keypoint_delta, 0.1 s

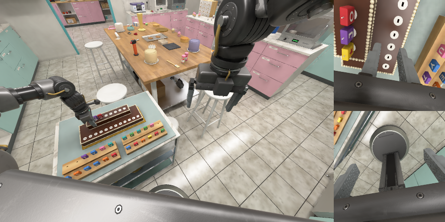R 130 252 236, 0 100 0, 99 0 -13, 110. L -466 594 400, 0 100 0, 50 0 -86, 29. Camera 751, 0 77 64, 100 0 0

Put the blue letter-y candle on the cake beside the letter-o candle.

R500500501500500499500501499 L508516440502500499502501499
